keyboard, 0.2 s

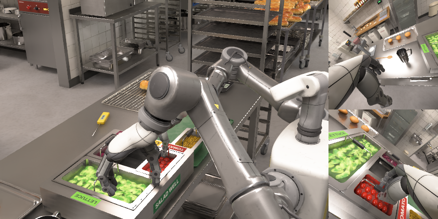R -27 776 1229, 11 99 -7, -88 14 46, 12, tips 17 39 135, 26 67 134, 7 67 133, -12 77 132. L -71 499 684, 12 99 0, 99 -12 2, 75, tips 11 -6 134, 25 -96 136, 6 -97 136, -11 -97 132. Base. Camera 921, -1 44 90, 100 2 0

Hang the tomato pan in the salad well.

R> r14 thumb 0 -1 0 index 1 1 0 middle 1 1 0 ring 0 1 0
